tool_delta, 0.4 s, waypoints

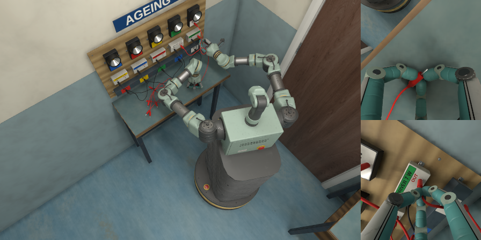R 104 1282 1255, -60 0 80, 0 100 0, 0, tips 0 -2 146, 7 6 148, -7 5 148. L 50 1500 1025, 0 100 0, -90 0 -44, 11, tips 0 13 131, 13 -7 131, -10 -5 131. Base. Camera 2298, -3 89 45, 100 3 0

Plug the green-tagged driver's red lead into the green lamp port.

R501498481500500500531t500521486i470482476m530482476 L498501501500500500489t500498499i493504497m503499499 B501500501
